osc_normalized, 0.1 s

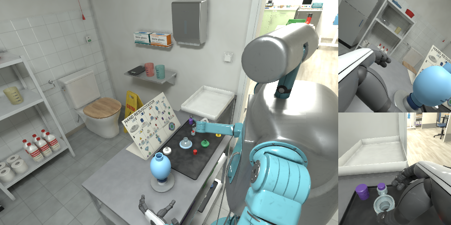R 401 -485 79, 59 -40 -70, -56 -83 0, 63, tips 15 8 124, 21 86 126, 4 86 125. L 421 152 123, 19 -97 -17, -98 -19 0, 96, tips 15 25 115, 21 -119 116, 4 -120 117. Base. Camera 147 556 936, 34 -75 -57, -93 -37 -7

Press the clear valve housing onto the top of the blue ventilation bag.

[0.000, 0.002, -0.001, 0.000, 0.000, 0.000, -0.32, 0.000, 0.000, 0.000, 0.000, 0.000, 0.000, 0.000, 0.000, 0.000, 0.000, 0.000, 0.000, 0.000, 0.000, 0.000, -1.00, 0.000, 0.000, 0.000, 0.000, 0.000, 0.000, 0.000, 0.000, 0.000, 0.000, 0.000, 0.000]
